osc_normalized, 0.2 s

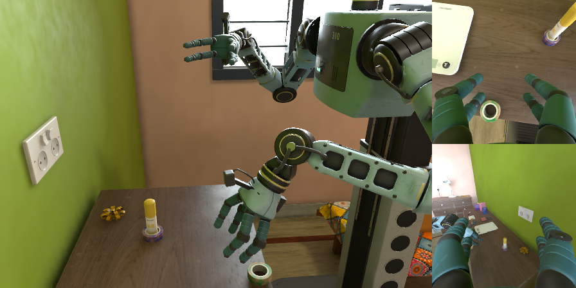R 416 -83 382, 49 87 -7, 87 -50 0, 112, tips 19 -66 131, 19 66 131, -19 66 131, -19 -66 131. L 400 301 78, 53 6 -85, 13 -99 1, 67, tips 19 41 131, 19 -42 131, -19 -41 131, -19 42 131. Camera 470 828 504, -7 -92 -39, -100 8 -1

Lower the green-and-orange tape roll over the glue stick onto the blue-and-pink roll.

[0.000, 0.000, 0.000, 0.000, 0.000, 0.000, -1.00, 0.000, 0.000, 0.000, 0.000, 0.000, 0.000, 0.000, 0.000, 0.000, 0.000, 0.000, 0.000, -0.119, 0.086, -0.031, 0.006, 0.003, 0.020, -0.20, 0.000, 0.000, 0.000, 0.000, 0.000, 0.000, 0.000, 0.000, 0.000, 0.000, 0.000, 0.000]
